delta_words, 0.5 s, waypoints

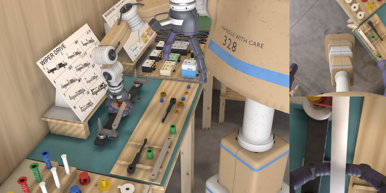R -156 827 1165, 4 98 18, 97 0 -22, 13, tips 0 -15 129, 0 15 129. L 69 389 738, 0 100 0, -54 0 84, 126, tips 0 75 146, 0 -74 147. Base. Camera 915, -4 54 84, 100 7 0

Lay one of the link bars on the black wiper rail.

R down 5 near 1 tipnear 1 close 13t500518489i500473482 L right 0 tipaway 0 B500500500
